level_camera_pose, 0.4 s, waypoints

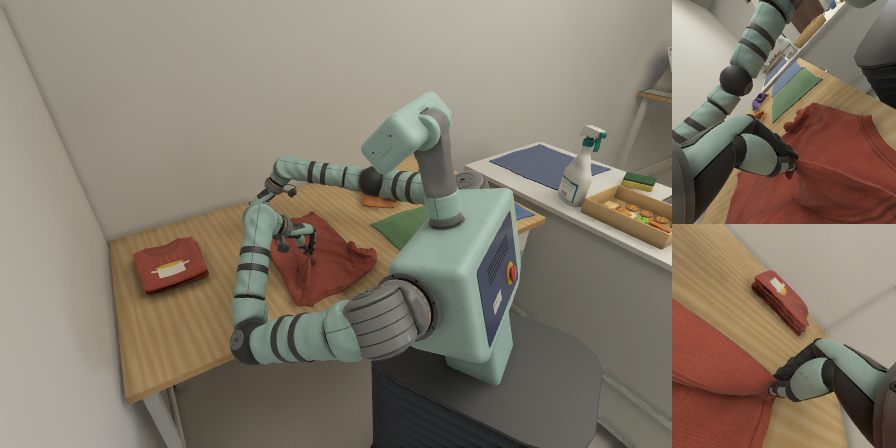R -277 699 1098, -6 100 -2, -94 -6 -32, 0, tips 13 31 105, 18 42 106, 5 43 106. L -98 652 865, 14 98 12, -74 18 -65, 0, tips 10 -34 105, 18 -38 104, 2 -41 107. Base. Camera 1523, -2 55 84, 100 4 0
R431675525494600498406494468000t500500500i500500500m500500500 L476663466514598512426518435000t500500500i500500500m500500500 B500500500

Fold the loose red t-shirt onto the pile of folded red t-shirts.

R432678525499600499405498468000t505537479i497475486m500488493 L481673470518597515425523438000t508464479i496520488m502514491
